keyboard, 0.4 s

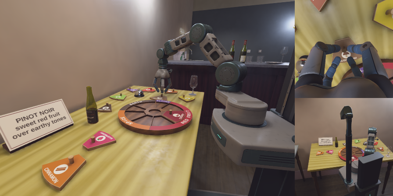R 109 277 1045, 0 100 0, -4 0 -100, 34, tips 0 -27 158, 26 0 157, 0 27 157, -27 0 158. Base. Camera 342, 0 31 95, 100 0 0

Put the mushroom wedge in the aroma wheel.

> f3 s1 x8 thumb 0 5 0 index -4 0 0 middle 0 -4 0 ring 5 0 1
